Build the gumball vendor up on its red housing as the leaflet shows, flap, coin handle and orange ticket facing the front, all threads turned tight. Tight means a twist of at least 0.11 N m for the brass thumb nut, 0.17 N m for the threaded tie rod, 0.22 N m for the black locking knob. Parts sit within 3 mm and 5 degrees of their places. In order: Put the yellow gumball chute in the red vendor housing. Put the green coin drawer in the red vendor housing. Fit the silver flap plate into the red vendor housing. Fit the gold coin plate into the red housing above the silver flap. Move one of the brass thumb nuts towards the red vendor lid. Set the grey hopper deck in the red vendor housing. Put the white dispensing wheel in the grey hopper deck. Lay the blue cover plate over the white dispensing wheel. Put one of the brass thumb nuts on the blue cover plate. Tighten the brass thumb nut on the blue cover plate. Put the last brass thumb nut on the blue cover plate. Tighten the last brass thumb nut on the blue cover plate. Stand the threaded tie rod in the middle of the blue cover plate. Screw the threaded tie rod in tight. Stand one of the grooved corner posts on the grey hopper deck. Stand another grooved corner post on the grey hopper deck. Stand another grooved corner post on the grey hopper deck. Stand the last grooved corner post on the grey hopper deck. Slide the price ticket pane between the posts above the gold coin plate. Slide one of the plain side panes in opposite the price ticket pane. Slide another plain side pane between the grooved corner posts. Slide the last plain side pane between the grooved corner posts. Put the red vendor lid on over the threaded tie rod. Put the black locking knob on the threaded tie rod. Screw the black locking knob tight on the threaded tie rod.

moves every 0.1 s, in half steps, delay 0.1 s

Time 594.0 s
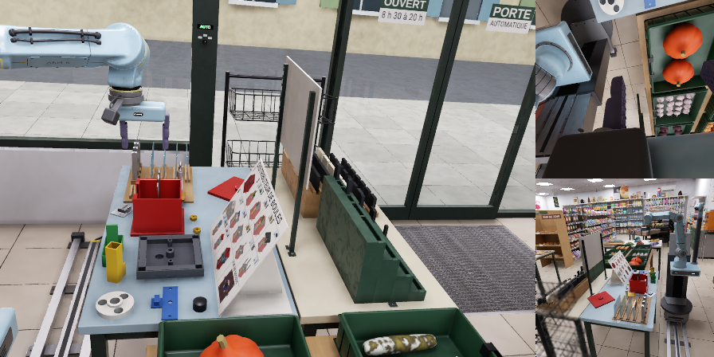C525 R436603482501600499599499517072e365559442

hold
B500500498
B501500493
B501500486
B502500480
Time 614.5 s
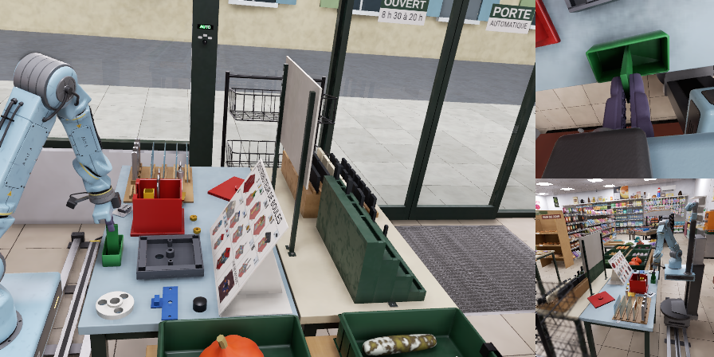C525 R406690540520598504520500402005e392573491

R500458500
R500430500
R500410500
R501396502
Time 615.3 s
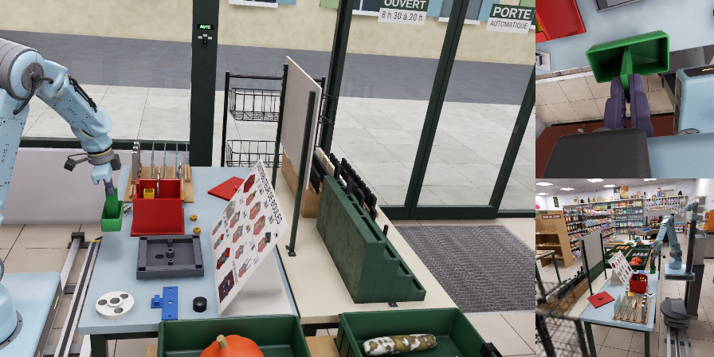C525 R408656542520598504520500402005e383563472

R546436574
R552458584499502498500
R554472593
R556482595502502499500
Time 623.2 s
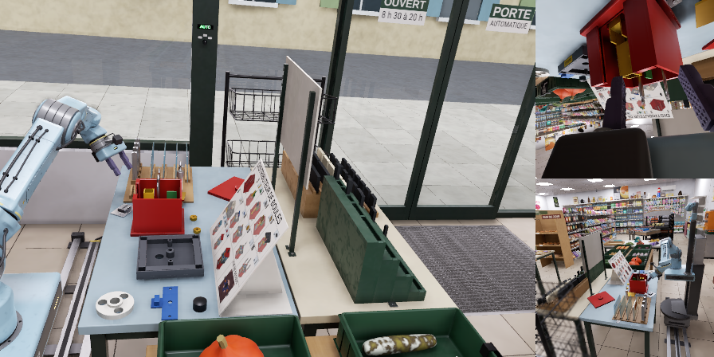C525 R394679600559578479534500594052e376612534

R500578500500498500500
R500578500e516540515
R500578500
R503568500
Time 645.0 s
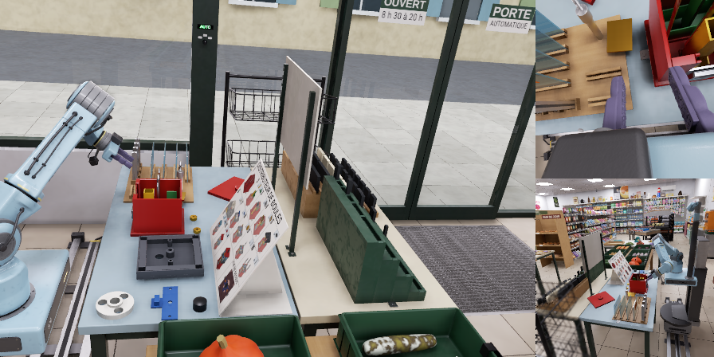C525 R400670623578561514517500402042e393601552

B500551500
B501555500
B501558500
B501560500
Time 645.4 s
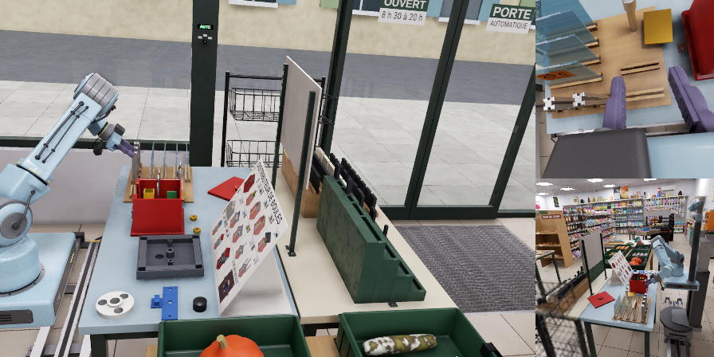C525 R395671647578561514518500402042e388601575

B501563501
B501565501
B501566500
B501569500
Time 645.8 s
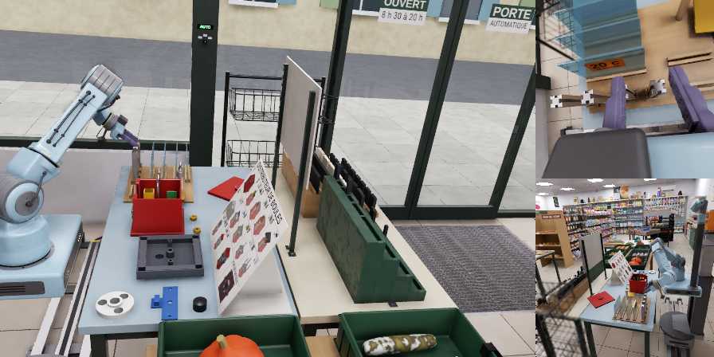C525 R390670674578561514518500402042e383601603

B501571501
B501572501
B502572500
B502572500
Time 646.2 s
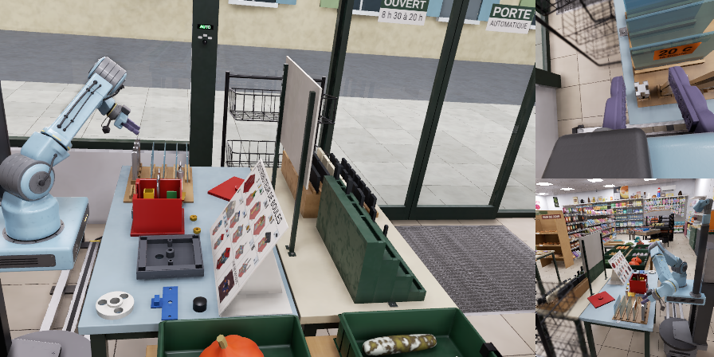C525 R385670705578561514518500402042e378601634

B501572501
B501574501
B501573500
B501573500
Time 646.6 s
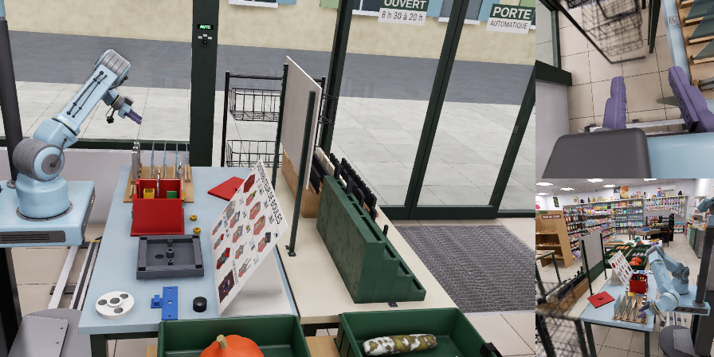C525 R379670737578561514518500402042e372601665

B502572501
B502570501
B501570500
B501569500
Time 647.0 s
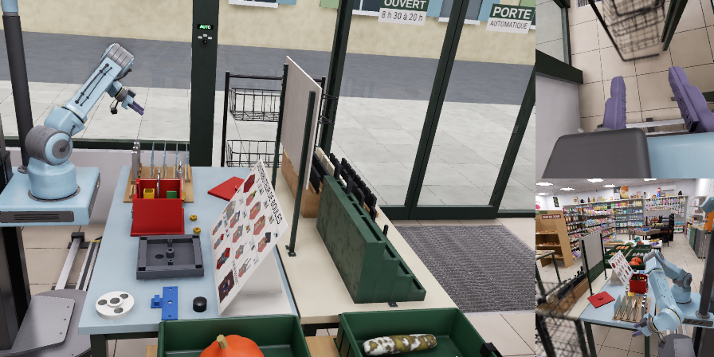C525 R373670768578561515518500402042e367601696

B502566500
B502564501
B501562501
B501560500
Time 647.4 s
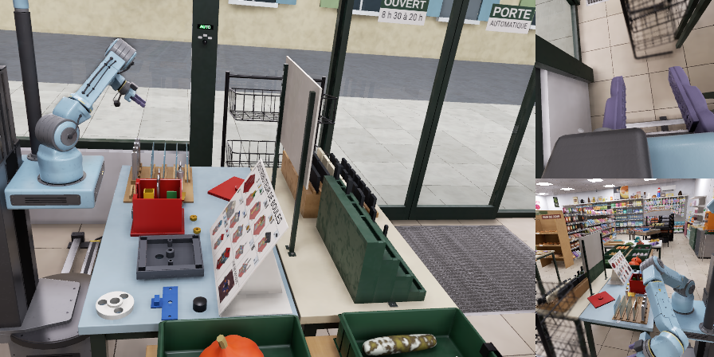C525 R368670796578561515518500402042e362601724

B501557500
B501554500
B501551501
B501548501
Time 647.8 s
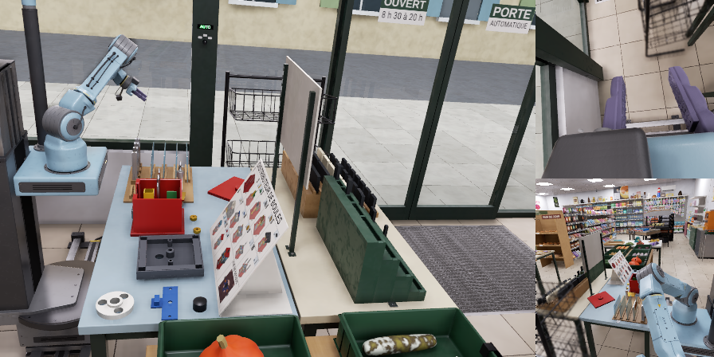C525 R364670819578561515518500402042e357601748

B502544500
B501541500
B500536500
B501533500
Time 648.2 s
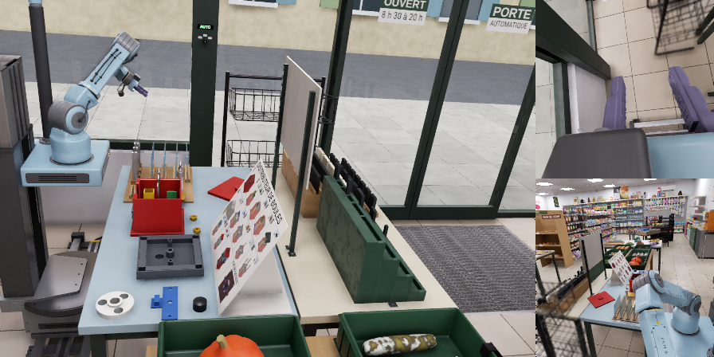C525 R360670837578560515518500402042e354601766

B501529500
B501525500
B501520500
B500516500
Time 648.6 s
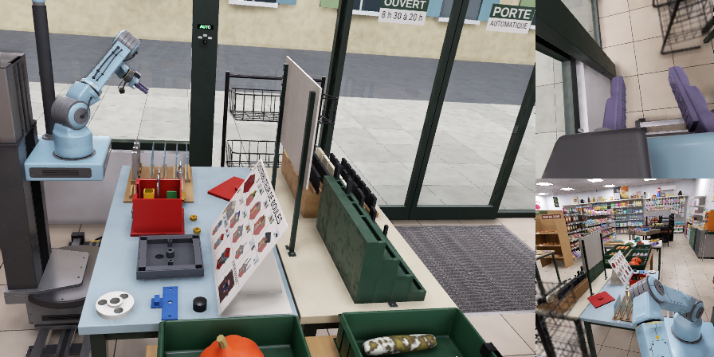C525 R359670848578561515518500402042e353601777

B500512500
B500508500
hold
hold
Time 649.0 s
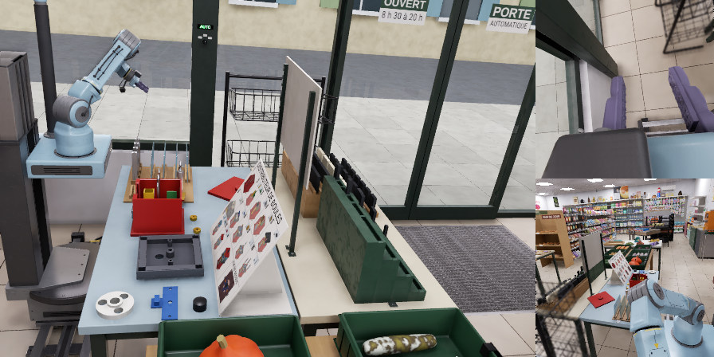C525 R358670852578561515518500402042e352601780

hold
hold
hold
R518502493504504502529
R539504484508510503500
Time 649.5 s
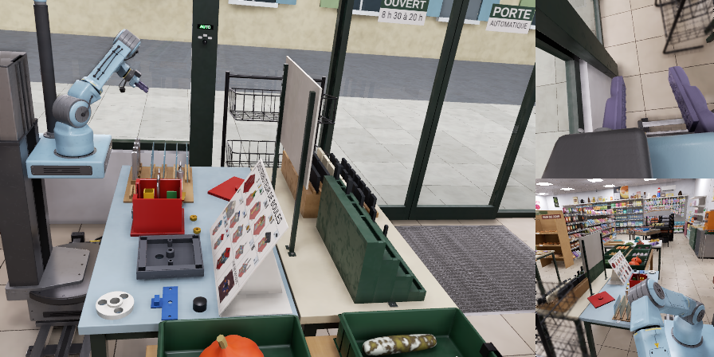C525 R358670851578561515518501402042e353601780

R567506476514518507500
R586510471518522508500e549494468
R599512464521526509500e558496460
R603512460522528510500e558498457
